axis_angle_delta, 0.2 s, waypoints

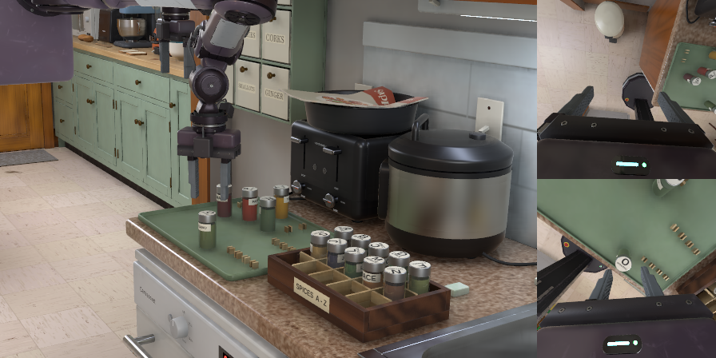R 349 -199 118, 0 0 -100, 67 -74 0, 48. L 510 242 291, 0 0 -100, 0 -100 0, 110. Base. Camera -370 -1468 527, 54 80 -25, 83 -55 1

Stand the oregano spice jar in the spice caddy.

right position: -0.1 0.8 -1.4; rotation: 0.98 -0.20 0.05 0.1
left position: 0.0 0.0 0.0
base: 0.0 0.0 0.0
